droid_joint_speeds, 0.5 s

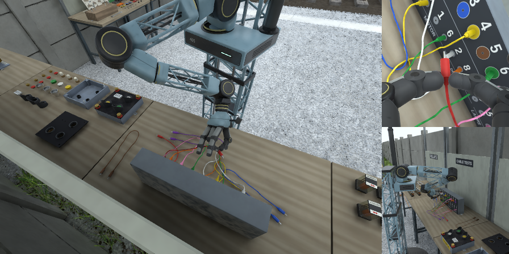R joints 11 92 42 144 -3 -87 -18, 419 338 176, 62 49 -61, 77 -27 58, 6, tips 0 -15 158, 30 95 176, 0 14 161, -30 95 177. Torso joints 821. Camera 780 546 855, -43 -46 -78, -70 71 -3

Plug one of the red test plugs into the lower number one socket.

[-0.38, 0.45, 0.37, -0.33, 0.34, -0.77, 0.04, 1.00, 0.000, 0.000, 0.000, 0.000, 0.000, 0.000, 0.000, 0.000, -0.002, 0.000, 0.000, 0.000, -0.002]
